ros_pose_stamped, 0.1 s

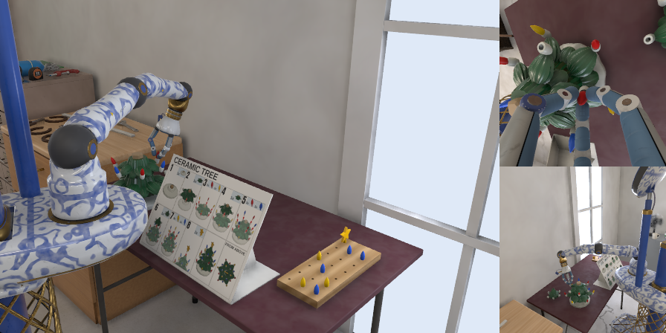R 373 502 902, -41 1 -91, 85 -35 -38, 11, tips 0 -14 147, 11 7 147, -11 6 147. Base. Camera 25 -1152 1514, 37 85 -37, 92 -40 1
pose: {position: {x: 0.3733, y: 0.5025, z: 0.9018}, orientation: {x: -0.805, y: -0.556, z: 0.170, w: 0.121}}
gripper: {position: 0.0109}
thumb: {thumb_x: 0.0000, thumb_y: -0.0144, thumb_z: 0.1470}
index: {index_x: 0.0113, index_y: 0.0067, index_z: 0.1473}
middle: {middle_x: -0.0114, middle_y: 0.0061, middle_z: 0.1467}
base: {forward: 0.0000, left: 0.0000, turn_left: 0.000}

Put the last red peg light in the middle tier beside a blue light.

pose: {position: {x: 0.3743, y: 0.5029, z: 0.9035}, orientation: {x: -0.805, y: -0.556, z: 0.170, w: 0.121}}
gripper: {position: 0.0141}
thumb: {thumb_x: 0.0000, thumb_y: -0.0159, thumb_z: 0.1467}
index: {index_x: 0.0133, index_y: 0.0077, index_z: 0.1463}
middle: {middle_x: -0.0129, middle_y: 0.0067, middle_z: 0.1463}
base: {forward: 0.0000, left: 0.0002, turn_left: 0.000}
